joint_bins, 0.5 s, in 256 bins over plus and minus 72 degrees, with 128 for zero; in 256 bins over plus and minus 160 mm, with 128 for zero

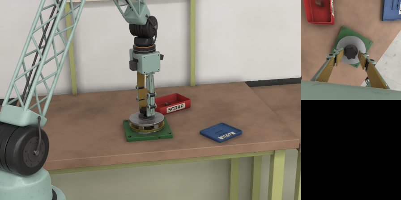R joints -1 33 106 0 41 34, 762 17 106, 0 0 -100, -54 -84 0, 65. Torso joints 226. Base. Camera -859 -988 871, 80 48 -36, 51 -86 -3

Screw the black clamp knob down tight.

128 128 128 128 128 49 95 128 128 128 128
